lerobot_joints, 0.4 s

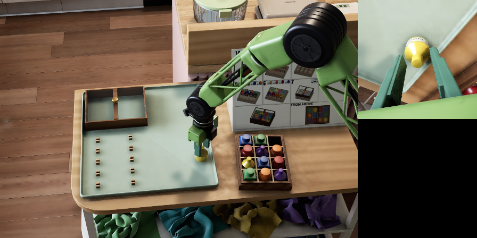R joints -2 40 107 0 33 6, 828 31 44, 0 0 -100, -6 -100 0, 39. Torso joints 629. Base. Camera 253 1066 1436, 38 -58 -72, -84 -54 0
{"j1.pos": -2.3, "j2.pos": 40.1, "j3.pos": 107.0, "j4.pos": 0.0, "j5.pos": 32.9, "j6.pos": 5.6, "grip.pos": 38, "t1.pos": 628.8, "forward.pos": 0.0, "left.pos": 0.0, "turn_left.pos": 0.0}

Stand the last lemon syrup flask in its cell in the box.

{"j1.pos": -2.3, "j2.pos": 40.1, "j3.pos": 107.0, "j4.pos": 0.0, "j5.pos": 32.9, "j6.pos": 5.6, "grip.pos": 0, "t1.pos": 628.8, "forward.pos": 0.0, "left.pos": 0.0, "turn_left.pos": 0.0}
